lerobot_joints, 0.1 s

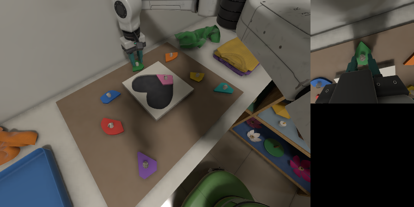R joints 44 89 -99 67 -87 81 -152, 913 -78 43, 0 -1 -100, -8 -100 1, 32. Torso joints 309. Base. Head -40 60. Camera 493 152 434, 38 -32 -87, -64 -77 0
{"j1.pos": 43.5, "j2.pos": 89.0, "j3.pos": -99.5, "j4.pos": 66.7, "j5.pos": -87.4, "j6.pos": 81.1, "j7.pos": -152.4, "grip.pos": 34, "t1.pos": 309.5, "forward.pos": 0.0, "left.pos": 0.0, "turn_left.pos": 0.0, "pan.pos": -39.9, "tilt.pos": 59.9}

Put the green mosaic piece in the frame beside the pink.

{"j1.pos": 43.6, "j2.pos": 88.2, "j3.pos": -99.8, "j4.pos": 66.6, "j5.pos": -87.9, "j6.pos": 80.1, "j7.pos": -152.5, "grip.pos": 0, "t1.pos": 309.5, "forward.pos": 0.0, "left.pos": 0.0, "turn_left.pos": 0.0, "pan.pos": -39.9, "tilt.pos": 59.9}
